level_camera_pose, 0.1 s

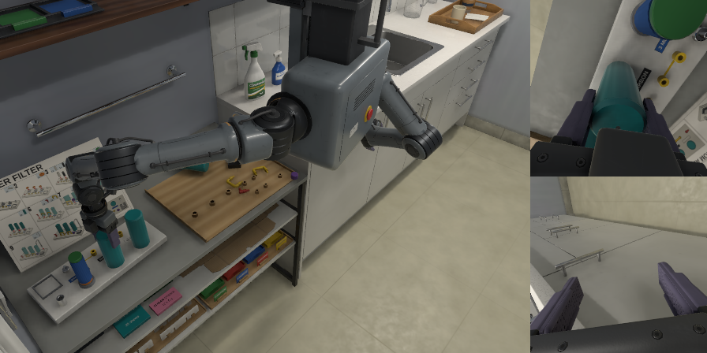R 486 1052 1494, 42 70 58, -37 71 -60, 94. L -495 980 846, 0 100 0, -90 0 44, 57. Base. Camera 1118, 0 65 76, 100 0 0
R621763624542570558463571440094 L376745461500600500410500544057 B500500500

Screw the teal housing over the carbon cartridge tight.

L376745462500600500411500545074
